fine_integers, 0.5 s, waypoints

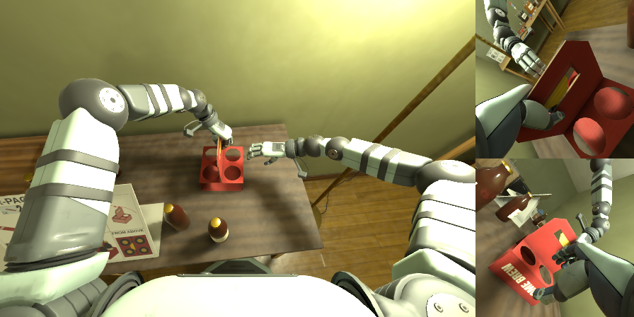R 499 -75 138, 13 46 -88, 8 88 47, 61, tips 13 3 104, 17 76 105, 4 76 105, -11 76 102. L 552 63 154, 0 16 -99, 15 98 16, 0, tips 13 -37 103, 17 -48 104, 4 -47 102, -10 -45 101. Base. Head 0 57. Camera 125 -1 735, 54 0 -84, 0 -100 0
49938,-7521,13827,1613,29423,7357,6061,1283,250,10416,1730,7561,10534,363,7583,10523,-1076,7606,10223,55156,6328,15397,-2392,-31067,-2485,0,1302,-3652,10291,1669,-4809,10450,378,-4685,10213,-985,-4510,10088,0,0,0,-13,9987

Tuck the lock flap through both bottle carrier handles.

49205,-2434,20182,-989,25729,14221,6044,1277,258,10417,1731,7532,10536,361,7554,10522,-1081,7574,10222,55154,6324,15336,-2394,-31058,-2488,0,1502,-6126,8919,1663,-3071,9601,379,-3962,9777,-973,-4384,10041,-4,11,-1,-23,9978
